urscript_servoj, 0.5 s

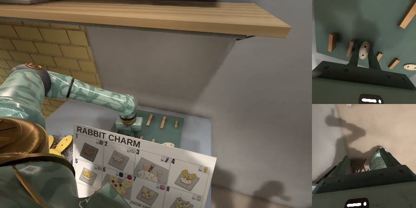R joints -5 24 21 126 157 141 3, 334 -398 83, 21 1 -98, -83 -52 -18, 91. L joints 73 74 -104 104 92 -68 -91, 365 415 20, 0 0 -100, 57 -82 0, 26. Torso joints 379. Base. Head 40 41. Camera 116 54 603, 57 48 -66, 64 -77 0
servoj([-0.0790, 0.4250, 0.3604, 2.2030, 2.7419, 2.4587, 0.0558]) # right
rq_move(45) # right
servoj([1.2680, 1.2868, -1.8096, 1.8159, 1.6091, -1.1853, -1.5845]) # left
rq_move(194) # left
set_torso([0.379])
set_base([0.000, 0.000, 0.0000])
set_head([0.6990, 0.7207])

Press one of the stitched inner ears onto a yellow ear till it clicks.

servoj([-0.0795, 0.4251, 0.3603, 2.2040, 2.7417, 2.4590, 0.0561]) # right
servoj([1.3468, 1.4217, -1.7565, 1.9313, 1.7139, -1.3298, -1.6036]) # left
rq_move(200) # left
set_base([0.000, 0.000, 0.0001])
set_head([0.6960, 0.7207])
